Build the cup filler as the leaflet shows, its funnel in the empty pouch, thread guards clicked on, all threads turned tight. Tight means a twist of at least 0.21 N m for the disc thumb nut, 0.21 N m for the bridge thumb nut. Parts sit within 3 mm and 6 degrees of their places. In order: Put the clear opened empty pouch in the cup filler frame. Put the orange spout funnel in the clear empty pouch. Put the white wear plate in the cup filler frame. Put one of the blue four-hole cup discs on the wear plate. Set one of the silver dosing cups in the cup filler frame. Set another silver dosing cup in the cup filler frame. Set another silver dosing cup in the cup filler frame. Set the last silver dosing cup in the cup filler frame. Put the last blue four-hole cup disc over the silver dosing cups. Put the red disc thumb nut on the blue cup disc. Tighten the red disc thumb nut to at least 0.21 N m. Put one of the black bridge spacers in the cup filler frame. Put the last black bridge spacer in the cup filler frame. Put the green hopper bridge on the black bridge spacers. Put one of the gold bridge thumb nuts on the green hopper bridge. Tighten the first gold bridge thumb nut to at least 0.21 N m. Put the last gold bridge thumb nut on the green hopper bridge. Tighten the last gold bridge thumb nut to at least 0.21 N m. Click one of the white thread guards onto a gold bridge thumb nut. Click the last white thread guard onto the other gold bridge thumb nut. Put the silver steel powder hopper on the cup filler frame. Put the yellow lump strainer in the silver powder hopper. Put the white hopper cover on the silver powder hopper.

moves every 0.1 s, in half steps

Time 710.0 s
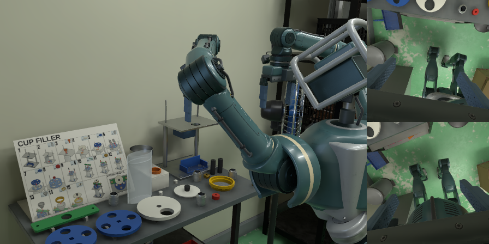C516 R577567539499600500583501555110e645530566 L518573514500600501583499556110e511533440

hold
hold
L492498498502502499500
L481496495505504497500e495508487
L468494493509506492500e494512478
L457492490513510490500e492518470
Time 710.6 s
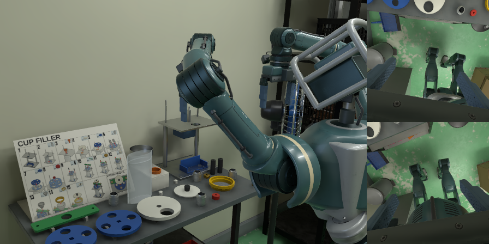C516 R577567539499600500583501555110e645530566 L514573513503600505584495553110e510534438

L447492484516512491500e488526463
L435496479519514489500e484532456
L427500472524518489500e482540453
L420506467526522490500e481548451
L413516464529524491500e480556452
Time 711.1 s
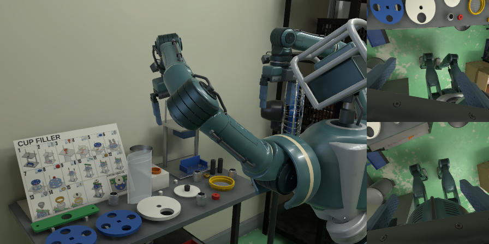C516 R577568539499600500583501555110e645530566 L495572507515596523590477536110e505544426

L412526462533526493500e481562453
L414538461536528494500e480570456
L417552462535528496500e479574463
L420566467537530500500e479578471
L428576474538532502500e478582481
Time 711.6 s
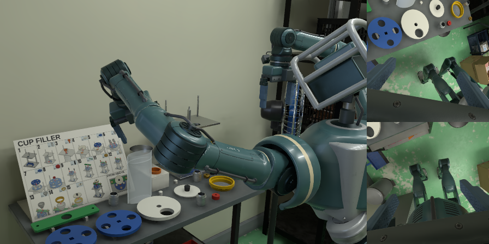C516 R577567539499600500583501555110e645530566 L472584496529583548594466502110e500564415

L439586482536532503500e480582488
L449594492535532505500e480582497
L463596503534530508500e483580503
L472596511531530510500
L483594519529530511500
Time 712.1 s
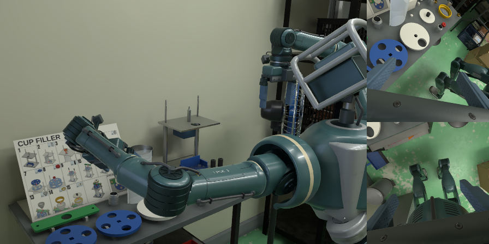C516 R577568539499600500583501555110e645530566 L459609495542566562590476465110e494587415

L490588524526528510500e487556519
L497576527525524511500e489546522
L502566529522522511500e490540524
L505558525517518509500e492536523
L506544522514514508500e493528520
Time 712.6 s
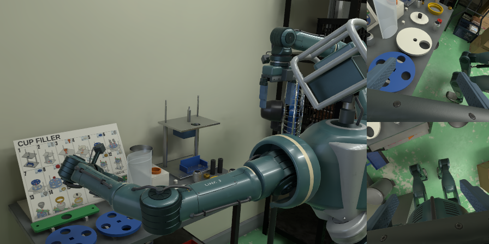C516 R577567539499600500583501555110e645530566 L458630502551557565581495442110e491600422

L507534517510512506500e498518513
L504520511506508506500
L501508506
L501502502
hold
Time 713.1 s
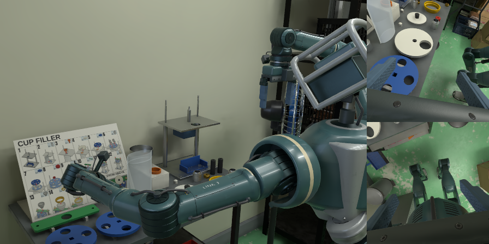C516 R577567539499600500583501555110e645530566 L459635505552556565577501437110e490603424

hold
hold
R500490500e500490500 L500490500e500490500
R500474500e500474500 L500474500e500474500
R500458500e500460500 L499458498502500499500e500462500
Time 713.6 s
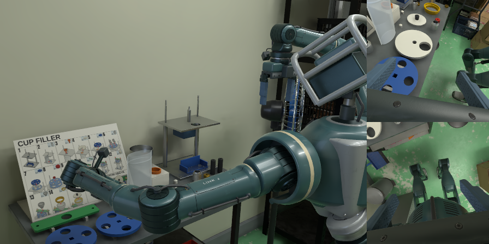C516 R577563539499600500583501555110e645527566 L459631505552555565577501437110e490600424

R500450500e499456498 L500450500e500456500
R500450500e499458498 L500452500e498456501
R500456500e499458498 L500456500e500458500
R500468500e501460502 L500466500e501462502
Re502474503 Le499476503
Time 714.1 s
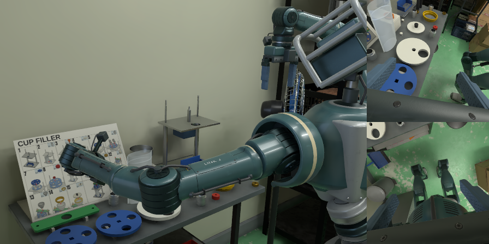C516 R577552539499600500583501555110e645515566 L459620505553555565577501437110e490589424

R500498500
hold
hold
hold
L500498500
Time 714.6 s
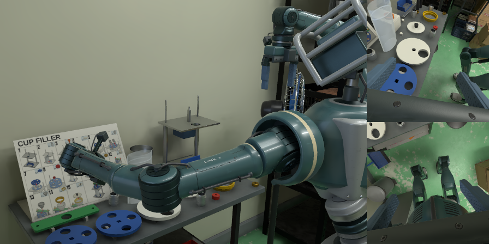C516 R577552539499600500583501555110e645514566 L459620505553555565577501437110e490588424

B507500496
B521499489
B536498481
B548496474
B555496470
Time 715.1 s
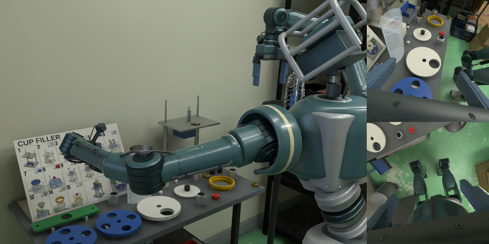C516 R573552556499600500587500550110e643514576 L453620529557555561573501432110e481588442

B557496469
B554496471
B546496475
B534498481
B520499488
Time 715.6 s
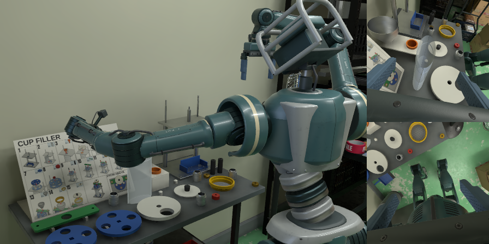C516 R569552582499600500591501541110e640514597 L447620567562555556566500425110e465588480

hold
hold
hold
hold
hold
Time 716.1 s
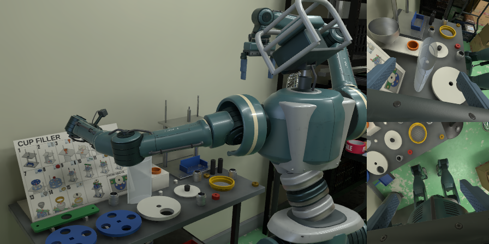C516 R569552582499600500591501541110e640514598 L447620567562555556566501425110e465588482

hold
hold
L498518501502500499462
L497538502504500495500
L499560503508500489500
L500574504512500484500
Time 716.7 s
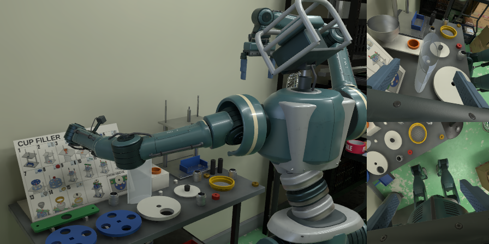C516 R569552582499600500591501541110e640514598 L446628567565551557566500425092e465592484

L502580503515500482500
L502574503514500485500
L503560501510500490500
L503540501506500494500
L502520499
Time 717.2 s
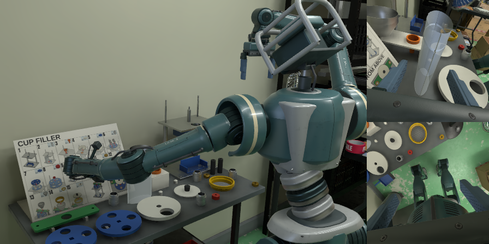C516 R569552582499600500591501541110e640514598 L447645568570536562566501425072e468605492

L500506500
hold
hold
L513510507
L525520516498500501500
